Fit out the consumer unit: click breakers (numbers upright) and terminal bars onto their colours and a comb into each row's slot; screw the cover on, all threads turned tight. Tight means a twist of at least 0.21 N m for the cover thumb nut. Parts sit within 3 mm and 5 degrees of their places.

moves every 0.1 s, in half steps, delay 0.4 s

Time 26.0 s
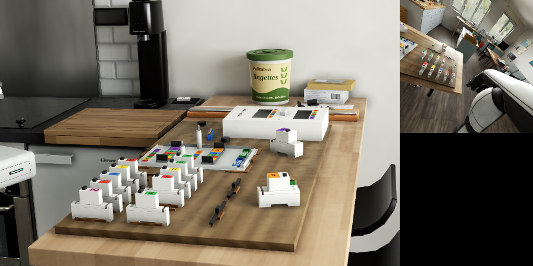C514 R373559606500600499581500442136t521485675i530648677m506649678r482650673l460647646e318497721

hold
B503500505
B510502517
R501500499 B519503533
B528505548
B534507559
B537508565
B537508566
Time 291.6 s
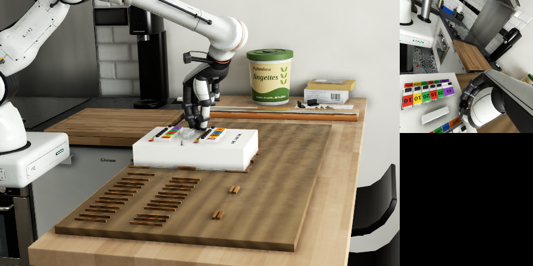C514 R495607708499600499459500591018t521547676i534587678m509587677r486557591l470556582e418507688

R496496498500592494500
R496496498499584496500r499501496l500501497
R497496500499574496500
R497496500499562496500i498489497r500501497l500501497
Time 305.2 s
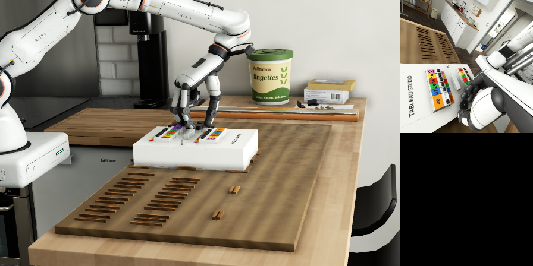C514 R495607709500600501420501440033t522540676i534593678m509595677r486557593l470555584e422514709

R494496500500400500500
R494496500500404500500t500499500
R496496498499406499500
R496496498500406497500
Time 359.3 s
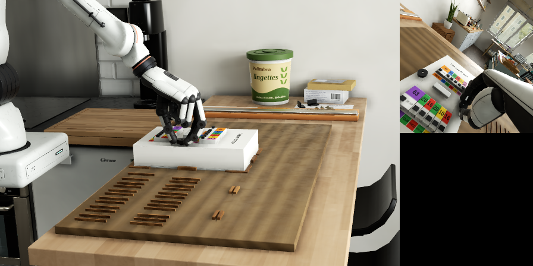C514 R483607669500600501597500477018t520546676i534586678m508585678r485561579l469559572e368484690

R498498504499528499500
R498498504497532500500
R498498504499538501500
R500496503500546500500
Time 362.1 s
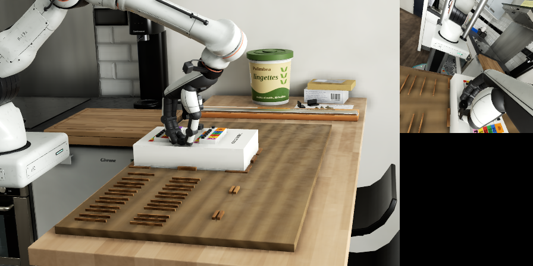C514 R485607669499600499431500572019t521546676i534587678m508585677r485561579l469559572e419510676

Rt500494500i500507500m500508500r500498506l501497504
Ri500505500m501508500r500498505l500498504
R497498500501498499500m501505500r500497510l501497508
R497498503500476500500m500501500r500500506l501499505
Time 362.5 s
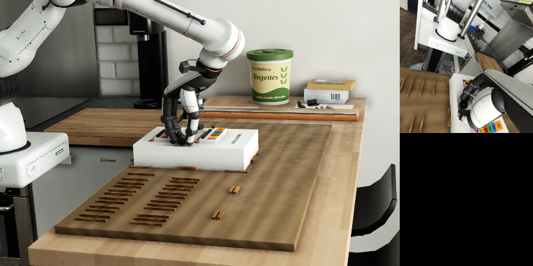C514 R485606669500600499433500574024t522544676i534590678m508589678r485561579l469559572e418509675

R497498503500446500500t500499501m500499500r500500505l501500503
R500498503500420500500r500500503l501500502
R499498501499400501500r500500503l501500502
R497498503499392501500l501499503
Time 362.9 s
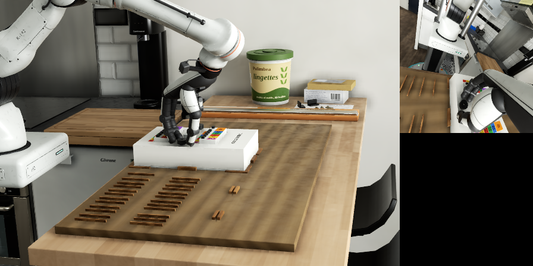C514 R485606669500600500430500572036t522539676i534595678m509596678r486558588l469556579e417509675

R498498504499388501500r500499502
R497496503497388503500l500500502
R496496501497388503500
R496496501497390500500
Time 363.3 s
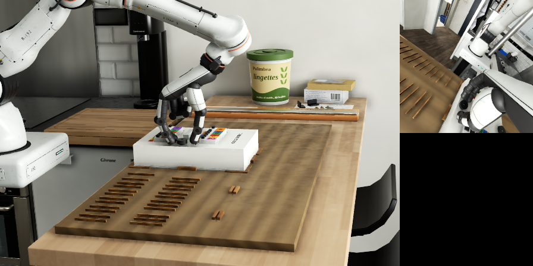C514 R485607670501600501401501516036t522538677i534595678m509595678r486558592l470556582e421510682

R497496500497392500500
R497496500497396500500
R496496501499400499500
R494496500499404499500
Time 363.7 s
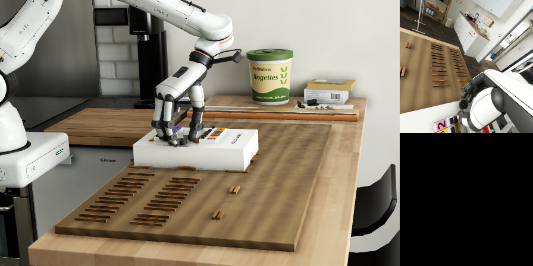C514 R484607670500600501423501436036t522538677i534595678m509595678r486557594l469556584e413503692

R496496498499408499500
R496496498500408500500
R496496498501406499500
R496496498500410497500
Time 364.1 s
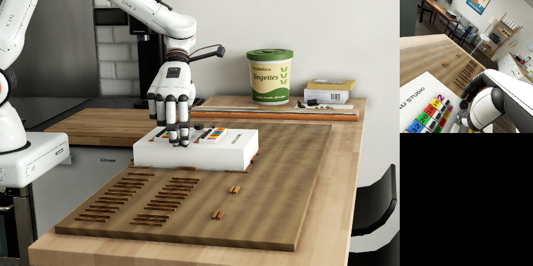C514 R484607670500600501491501400036t522538677i534595678m509595678r486557594l469556585e395492695

R496498498500420497500
R496498498501434499500
R496496498503446497500
R497496497502458496500
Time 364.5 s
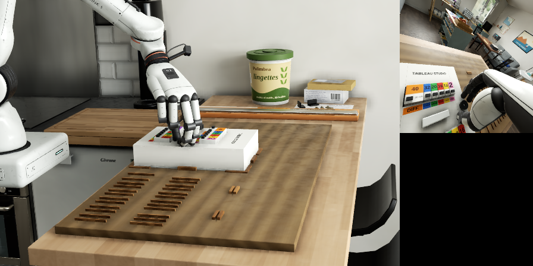C514 R483607669499600500558501418036t522538677i534595678m509595678r486557594l469556585e377485693

R500496497500468497500
R500498497501472499500
R499496499501476499500
R497498497501478499500
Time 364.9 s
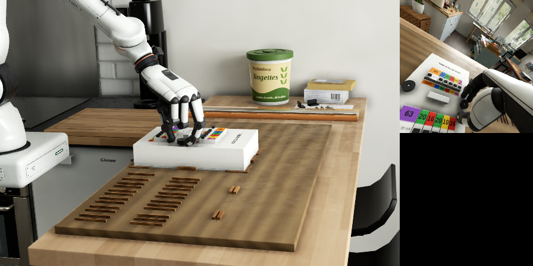C514 R483607669499600500590501457036t522538677i534595678m509595678r486557594l469556585e367484691

R499498499500480500500
R500498497500480500500
R499498499500478500500
R499500499501476499500
